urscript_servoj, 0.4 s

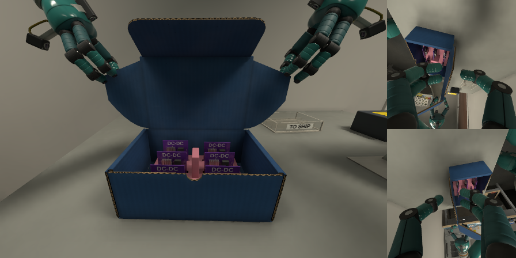R joints 82 66 -53 86 114 -84 -133, 514 -189 1063, -1 50 -87, -99 11 8, 31, tips 0 -25 145, 12 23 147, -12 24 146. L joints 72 54 -33 85 99 -94 -127, 521 160 1047, -1 -51 -86, 99 12 -8, 31, tips 0 24 130, 12 -24 131, -12 -24 131. Torso joints 477. Base. Head 0 22. Camera 201 0 1068, 93 0 -37, 0 -100 0
servoj([1.4338, 1.1539, -0.9242, 1.4997, 1.9931, -1.4739, -2.3225]) # right
rq_move(191) # right
set_thumb([0.000, -0.025, 0.145]) # right
set_index([0.012, 0.023, 0.147]) # right
set_middle([-0.012, 0.024, 0.146]) # right
servoj([1.2546, 0.9381, -0.5828, 1.4853, 1.7345, -1.6409, -2.2202]) # left
rq_move(193) # left
set_thumb([0.000, 0.024, 0.130]) # left
set_index([0.012, -0.024, 0.131]) # left
set_middle([-0.012, -0.024, 0.131]) # left
set_torso([0.477])
set_base([0.000, 0.000, 0.0000])
set_head([-0.0001, 0.3826])

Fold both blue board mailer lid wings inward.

servoj([1.4062, 1.1516, -0.9256, 1.5085, 1.9786, -1.4521, -2.3321]) # right
rq_move(223) # right
set_thumb([0.000, -0.018, 0.145]) # right
set_index([0.012, 0.014, 0.147]) # right
set_middle([-0.012, 0.016, 0.146]) # right
servoj([1.2256, 0.9341, -0.5867, 1.4984, 1.7153, -1.6151, -2.2322]) # left
rq_move(213) # left
set_thumb([0.000, 0.021, 0.129]) # left
set_index([0.012, -0.017, 0.130]) # left
set_middle([-0.012, -0.017, 0.130]) # left
set_base([0.000, 0.000, 0.0001])
